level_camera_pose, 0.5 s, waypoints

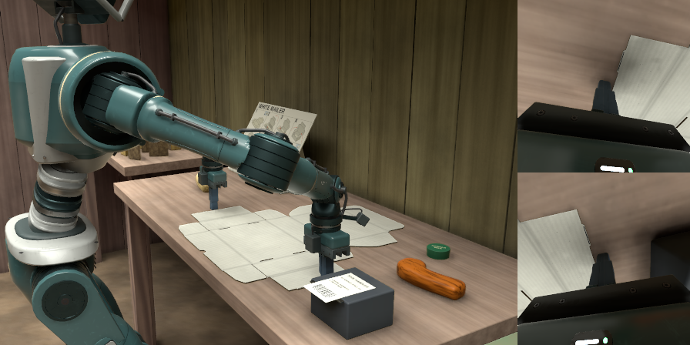R 142 531 1107, 2 100 -3, 46 -3 -89, 0. L -149 531 1657, -1 100 3, 46 4 -89, 0. Base. Camera 543, 0 25 97, 100 1 0
R535633527502600497546497411000 L463633664499600503546504411000 B500500500

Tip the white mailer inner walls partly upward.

R534633529502600497546496411000 L464633661498600504546504411000
